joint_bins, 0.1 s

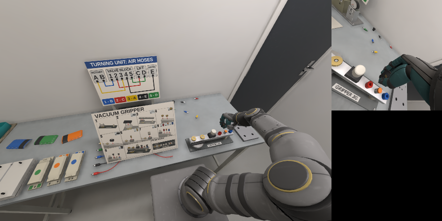R joints -30 -23 -81 125 9 33 -57, 320 -262 1000, 1 -1 -100, 100 -9 1, 9, tips 13 26 104, 18 48 106, 3 48 106. Torso joints 545. Base. Camera 17 141 1518, 68 -15 -72, -21 -98 0

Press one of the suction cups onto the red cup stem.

121 126 120 131 127 122 126 0 128 128 128 128 128 128 128 128 128 128 128 128 128
